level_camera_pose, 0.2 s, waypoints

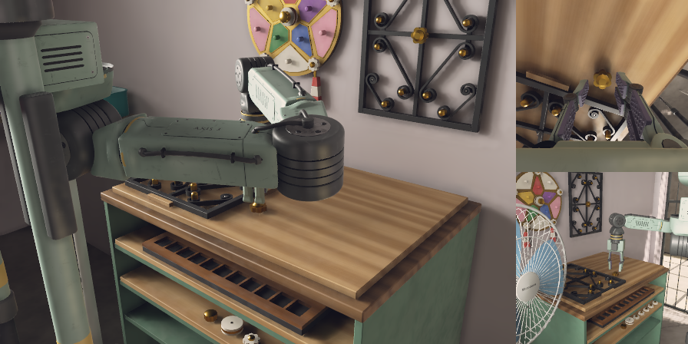R -7 415 978, 0 100 0, -33 0 -94, 45. Base. Camera 477, -1 36 93, 100 2 0
R498604495500600500467500406045 B500500500

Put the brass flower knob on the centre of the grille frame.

R498608494
